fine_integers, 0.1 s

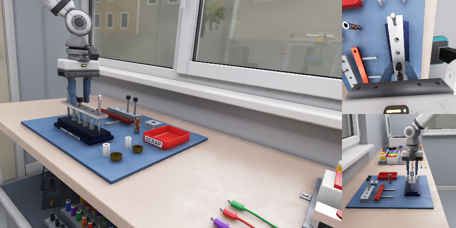R 450 -214 118, 1 0 -100, -100 2 -1, 34. Base. Camera 68 -847 284, 78 57 -26, 61 -79 10
45004,-21356,11771,-21968,22348,-146,3373,0,0,0

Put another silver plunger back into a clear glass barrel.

45004,-21354,11775,-21968,22348,-145,3373,13,-3,1
